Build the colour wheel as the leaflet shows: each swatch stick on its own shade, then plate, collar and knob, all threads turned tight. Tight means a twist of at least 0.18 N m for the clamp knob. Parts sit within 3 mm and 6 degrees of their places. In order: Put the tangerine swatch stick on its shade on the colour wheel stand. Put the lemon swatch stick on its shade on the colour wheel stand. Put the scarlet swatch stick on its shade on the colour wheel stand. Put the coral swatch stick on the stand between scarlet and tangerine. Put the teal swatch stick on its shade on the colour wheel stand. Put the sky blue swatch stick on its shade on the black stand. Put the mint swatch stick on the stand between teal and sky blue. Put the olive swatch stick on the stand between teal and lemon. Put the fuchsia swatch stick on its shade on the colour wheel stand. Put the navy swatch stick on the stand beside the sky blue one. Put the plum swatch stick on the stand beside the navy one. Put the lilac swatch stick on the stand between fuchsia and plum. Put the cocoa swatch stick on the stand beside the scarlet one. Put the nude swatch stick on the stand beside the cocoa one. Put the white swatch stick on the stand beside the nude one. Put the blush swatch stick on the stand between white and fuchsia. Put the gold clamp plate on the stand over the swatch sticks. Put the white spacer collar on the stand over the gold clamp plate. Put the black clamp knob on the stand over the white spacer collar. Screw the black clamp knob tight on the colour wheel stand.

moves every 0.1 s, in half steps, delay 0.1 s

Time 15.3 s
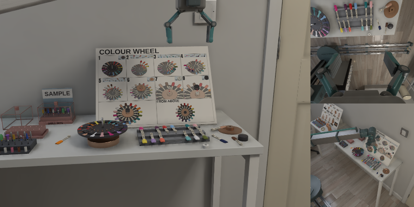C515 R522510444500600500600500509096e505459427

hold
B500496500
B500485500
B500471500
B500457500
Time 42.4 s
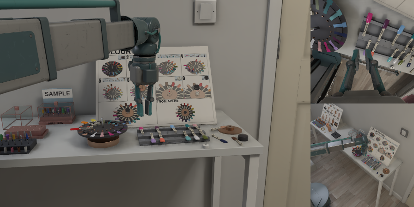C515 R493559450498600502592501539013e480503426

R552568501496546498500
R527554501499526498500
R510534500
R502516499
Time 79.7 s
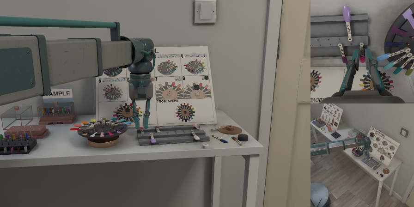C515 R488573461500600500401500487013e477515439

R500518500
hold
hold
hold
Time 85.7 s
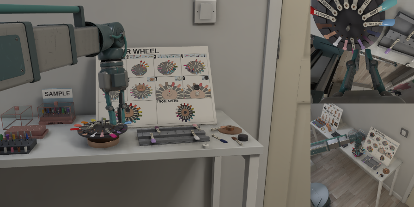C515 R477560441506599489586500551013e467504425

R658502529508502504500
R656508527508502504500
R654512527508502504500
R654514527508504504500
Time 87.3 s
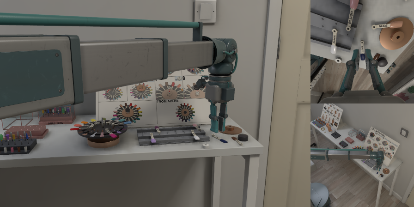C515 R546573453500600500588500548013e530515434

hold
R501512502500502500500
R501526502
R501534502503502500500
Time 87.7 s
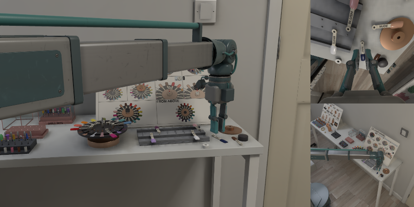C515 R546574453500600500588500547013e530516434

R500532500
R500524500
R500516500500500500500
hold
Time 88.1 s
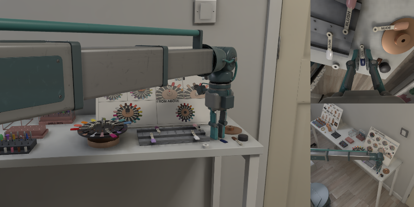C515 R546578453500600501588500547013e530520434

R500504500500500500493
hold
R500504500500500500500
hold
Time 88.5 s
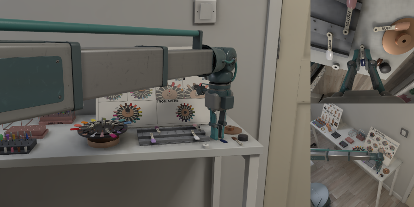C515 R546579453500600501588500547007e530521434

hold
hold
R503504500500500500497
hold
hold
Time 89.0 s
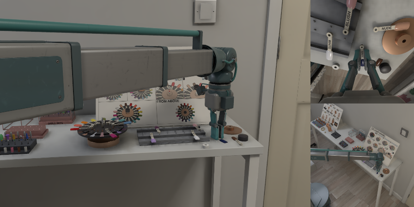C515 R546579453500600501588500547006e530521434

R500492500
R497480500500498500500
R476458499499490498500
R448444499499480498500
R411440498496464498500
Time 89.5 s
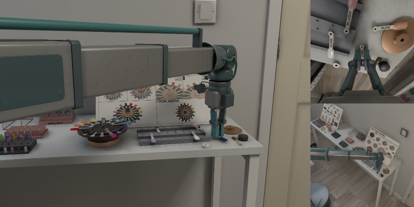C515 R544575453500600500587500549006e527516434

R381442497496450498500
R361450495495434497500
R353458494496426495500
R356464494496422495500
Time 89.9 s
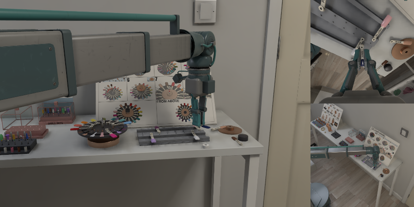C515 R525566453502600498569500572006e507509433

R361470495496424495500
R363474496498424494500
R357476496498422494500
R351480495498424494500
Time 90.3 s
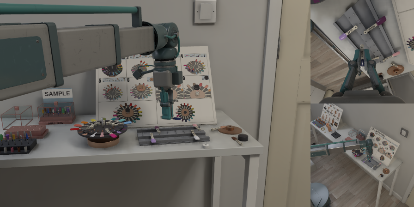C515 R502561452506600498532500595006e484505431

R351486495498430494500
R365500496499444496500
R387516497500458497500
R423528498502474499500
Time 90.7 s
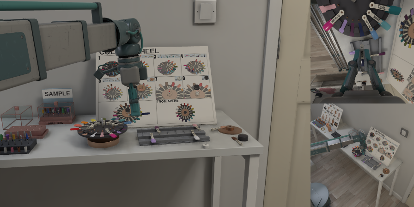C515 R479559452510599500495500600006e462504428

R458532499500486500500
R483524498
hold
hold
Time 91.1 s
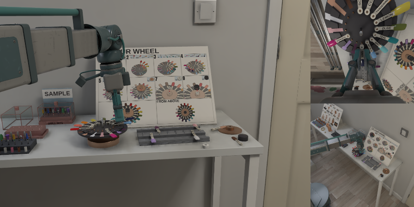C515 R472563452511599501486500599006e457508427

hold
hold
R501506502
R501510502
R501514502
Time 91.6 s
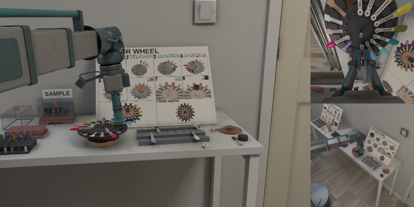C515 R471564452510599501486500599006e457508427

R500514500
R500512500
R500508500500500500507
hold
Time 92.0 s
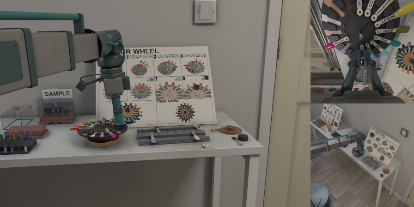C515 R472566452510599501486500599006e458510427

hold
hold
hold
hold
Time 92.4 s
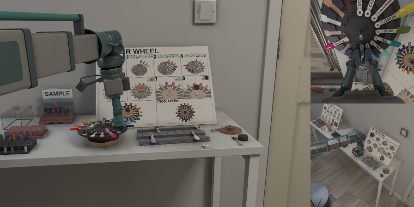C515 R471566452510599501486500599013e458510427

R500488500
R504474502500506500500
R519460508501528502500
R537454514501554504500
R559464524501584507500
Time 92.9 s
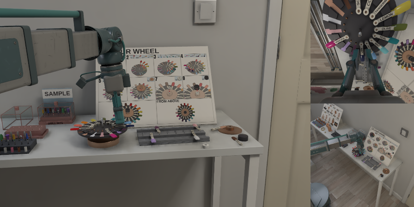C515 R473562452510599501494500600013e460506429

R574480530501606507500
R579498534501618507500
R579508531504624507500
R578516532505626506500
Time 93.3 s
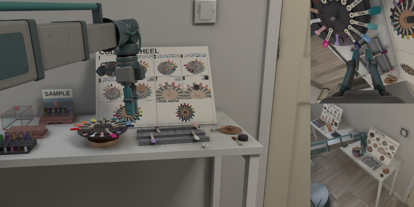C515 R483559456506600497542500591013e470503435

R579526531507626505500
R571540530505614503500
R561550525505596503500
R540550517504566502500
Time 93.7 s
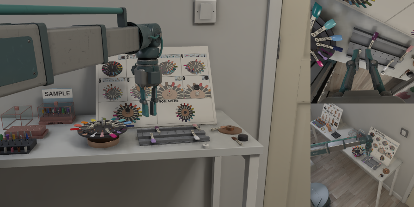C515 R495562461501600498591500542013e484507440

R522544508503540500500
R507530502
hold
R500506500
